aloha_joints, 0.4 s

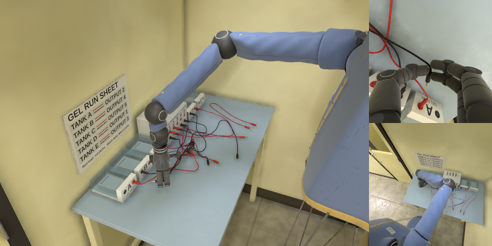R joints 83 12 -112 88 -66 -6 36, 734 53 46, 0 1 -100, -63 78 1, 1, tips 0 -14 159, 15 9 159, -15 11 160. Torso joints 908. Base. Camera 136 843 1016, 43 -71 -55, -86 -51 -2
[1.448, 0.216, -1.953, 1.529, -1.154, -0.105, 0.633, 0.01, 0.000, -0.014, 0.159, 0.015, 0.009, 0.159, -0.015, 0.011, 0.160, 0.908, 0.000, 0.000, 0.000]

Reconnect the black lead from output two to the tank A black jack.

[1.505, 0.141, -2.022, 1.512, -1.106, -0.038, 0.215, 0.00, 0.000, -0.007, 0.154, 0.015, 0.005, 0.158, -0.015, 0.005, 0.158, 0.907, 0.000, 0.000, 0.000]
